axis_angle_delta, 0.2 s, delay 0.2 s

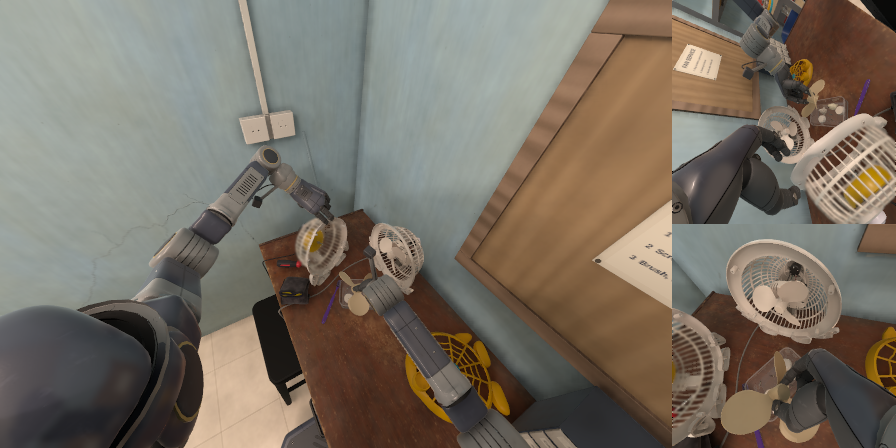R 490 69 133, 14 63 -76, 66 -64 -40, 9, tips 16 32 123, 16 66 125, 6 46 62, -10 43 56, -22 42 51. L 618 244 287, 47 -18 -87, 40 92 3, 44, tips 15 -18 124, 24 -76 126, 6 -77 125, -10 -41 66, -21 -40 59. Camera 113 27 778, 68 22 -70, 31 -95 0

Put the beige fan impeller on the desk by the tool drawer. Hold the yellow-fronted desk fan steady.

right position: -3.4 -3.3 -1.0; rotation: -0.93 0.07 0.36 16.0; gripper: 0.0; thumb: 0.6 4.0 -2.2; index: 0.8 -4.3 -2.4; middle: 0.0 0.0 0.0; ring: 0.0 0.0 0.0; little: 0.1 0.0 0.0
left position: -0.6 -1.1 2.0; rotation: -0.61 0.42 0.67 10.5; gripper: 4.4; thumb: 0.0 0.0 0.0; index: -0.1 0.0 -0.1; middle: 0.0 0.0 0.0; ring: 0.0 0.0 0.0; little: 0.0 0.1 0.1
